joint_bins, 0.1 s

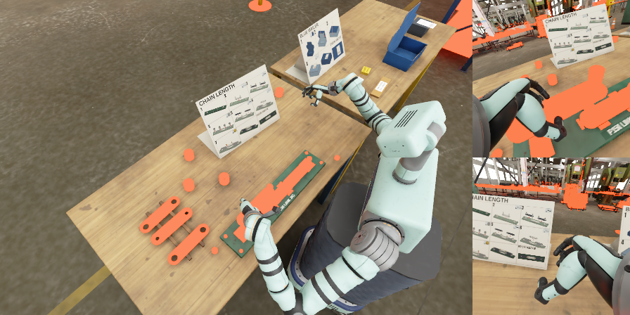R joints 20 55 27 131 93 -110 110, 467 -351 1051, 37 53 -76, 82 -58 0, 32, tips 13 8 92, 13 70 92, 5 36 62. L joints 31 50 7 120 112 -106 68, 459 229 991, -17 -49 -85, -96 27 3, 27, tips 13 -13 92, 13 -68 92, 5 -38 53. Torso joints 209. Base. Camera 318 645 1916, 27 -52 -81, -89 -47 0

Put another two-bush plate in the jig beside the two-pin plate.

128 128 128 128 128 128 128 104 128 128 128 128 128 128 128 128 128 125 127 131 127 131 129 124 39 128 128 128 128 128 128 128 128 128 128 128 128 128
